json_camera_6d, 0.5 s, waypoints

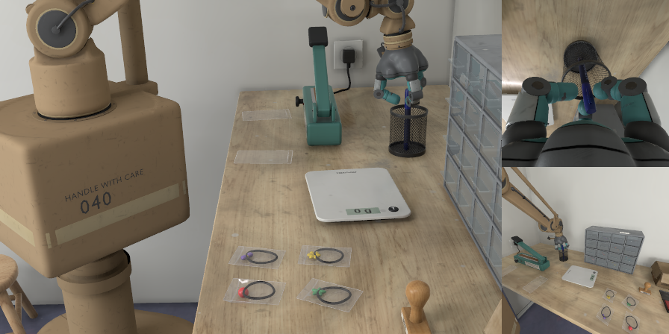R 340 -147 1440, 21 92 34, 93 -8 -35, 25, tips 0 -22 108, 20 12 108, -19 11 108. Camera 560, -5 -92 -39
{"arm": {"position": [0.340, -0.147, 1.440], "rotation": [0.298, -0.394, 0.870, 0.932, -0.078, -0.355], "gripper": 0.025, "thumb": [0.000, -0.022, 0.108], "index": [0.020, 0.012, 0.108], "middle": [-0.019, 0.011, 0.108]}}

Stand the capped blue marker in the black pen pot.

{"arm": {"position": [0.325, -0.200, 1.416], "rotation": [0.307, -0.385, 0.871, 0.929, -0.080, -0.362], "gripper": 0.034, "thumb": [0.000, -0.027, 0.110], "index": [0.025, 0.014, 0.109], "middle": [-0.024, 0.014, 0.110]}}
